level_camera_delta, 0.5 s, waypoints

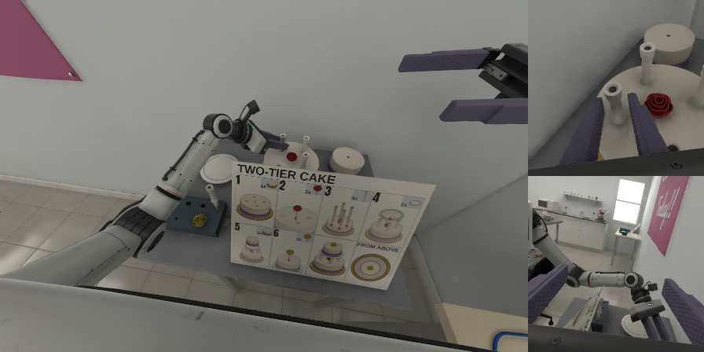R 241 113 266, -99 7 7, 7 -4 100, 128. L 63 420 498, 71 57 42, 51 0 -86, 33. Base. Camera 549, 0 77 63, 100 0 0

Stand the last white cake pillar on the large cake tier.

R500500500 L389430418503506494500 B500500500
